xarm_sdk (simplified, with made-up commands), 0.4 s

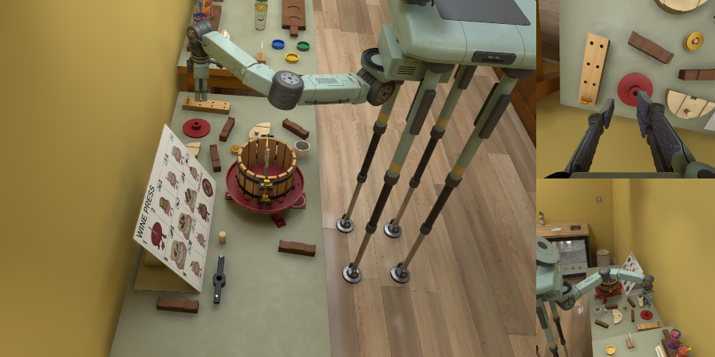R 838 -54 151, 5 0 -100, -21 98 -1, 36. Base. Camera 623 1274 1180, -3 -67 -74, -100 -2 6
arm.set_servo_cartesian([837.9, -54.1, 151.4, -179.5, 2.8, -167.6])
arm.set_gripper_position(255)
base.move(0.0, 0.0, 0.0)

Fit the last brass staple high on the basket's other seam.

arm.set_servo_cartesian([881.1, -135.1, 119.8, -179.8, 4.4, -180.6])
base.move(-0.2, 0.1, 0.0)
